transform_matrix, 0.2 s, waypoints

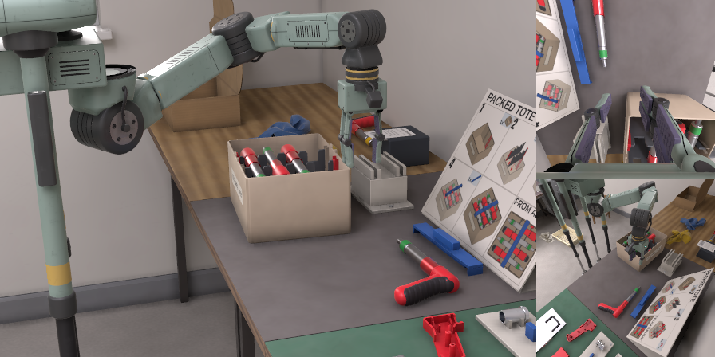R 697 -175 186, 0 0 -100, -100 4 0, 45. Base. Camera 102 -1728 695, 24 92 -32, 96 -26 -4
matrix: -0.043 -0.999 -0.001 0.697 -0.999 0.043 -0.004 -0.175 0.004 0.001 -1.000 0.186; gripper: 0.045
base: 0.000 0.000 0.000

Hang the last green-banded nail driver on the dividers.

matrix: -0.030 -0.999 0.011 0.719 -1.000 0.030 -0.003 -0.237 0.003 -0.011 -1.000 0.183; gripper: 0.048
